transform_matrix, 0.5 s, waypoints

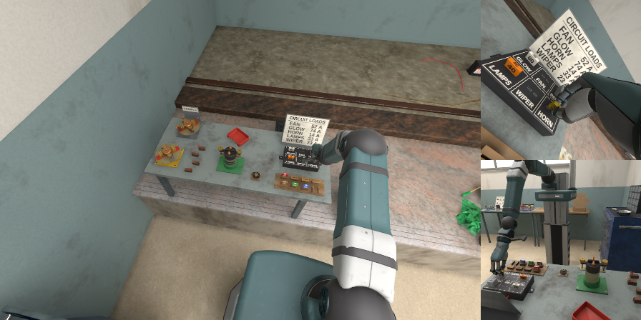R 724 14 68, 8 -11 -99, 99 16 6, 3, tips 16 38 124, 21 56 125, 4 56 125. Base. Camera 8 194 974, 54 17 -82, 29 -96 0
matrix: -0.150 0.985 0.082 0.724 0.981 0.159 -0.113 0.014 -0.125 0.063 -0.990 0.068; gripper: 0.003; thumb: 0.016 0.038 0.124; index: 0.021 0.056 0.125; middle: 0.004 0.056 0.125
base: 0.000 0.000 0.000

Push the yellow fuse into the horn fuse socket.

matrix: -0.151 0.985 0.083 0.724 0.981 0.160 -0.110 0.013 -0.122 0.065 -0.990 0.061; gripper: 0.000; thumb: 0.020 0.072 0.106; index: 0.019 0.034 0.114; middle: 0.005 0.043 0.118
